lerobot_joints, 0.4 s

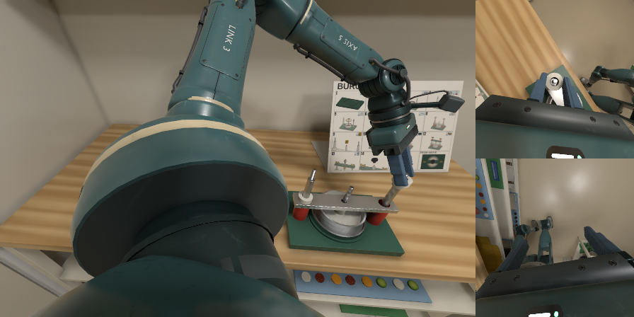R joints -9 120 31 128 -55 86 -132, 307 -281 263, 0 0 -100, 0 -100 0, 110. L joints -33 132 15 102 -22 42 -68, 485 267 183, 23 -51 -83, -91 -40 -1, 31. Torso joints 424. Base. Head 72 39. Camera 55 81 482, 23 74 -64, 95 -30 0
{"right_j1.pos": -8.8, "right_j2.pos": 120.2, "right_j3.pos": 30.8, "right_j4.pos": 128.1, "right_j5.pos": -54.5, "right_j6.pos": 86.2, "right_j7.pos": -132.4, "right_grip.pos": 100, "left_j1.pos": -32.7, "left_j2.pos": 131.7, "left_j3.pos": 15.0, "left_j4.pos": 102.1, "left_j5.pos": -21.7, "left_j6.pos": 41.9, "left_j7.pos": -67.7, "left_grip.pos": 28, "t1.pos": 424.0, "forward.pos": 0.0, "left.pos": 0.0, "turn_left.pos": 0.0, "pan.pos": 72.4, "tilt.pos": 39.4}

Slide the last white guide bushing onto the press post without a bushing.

{"right_j1.pos": -8.9, "right_j2.pos": 120.3, "right_j3.pos": 30.9, "right_j4.pos": 128.1, "right_j5.pos": -54.4, "right_j6.pos": 86.1, "right_j7.pos": -132.4, "right_grip.pos": 100, "left_j1.pos": -37.0, "left_j2.pos": 130.4, "left_j3.pos": 15.4, "left_j4.pos": 102.2, "left_j5.pos": -22.7, "left_j6.pos": 38.7, "left_j7.pos": -69.6, "left_grip.pos": 0, "t1.pos": 423.9, "forward.pos": 0.0, "left.pos": 0.0, "turn_left.pos": 0.0, "pan.pos": 72.4, "tilt.pos": 39.4}
